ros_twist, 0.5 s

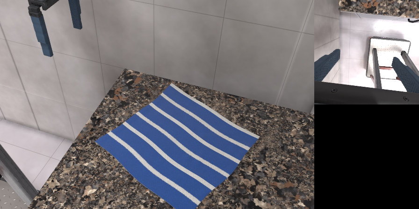R 362 315 1071, 0 0 -100, -5 -100 0, 128. Camera 871 -330 1601, -25 66 -71, 94 35 0

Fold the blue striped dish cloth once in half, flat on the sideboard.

twist: {linear: {x: 0.161, y: -0.173, z: -0.036}, angular: {x: 0.00, y: 0.00, z: -0.92}}
gripper: {position: 0.054}
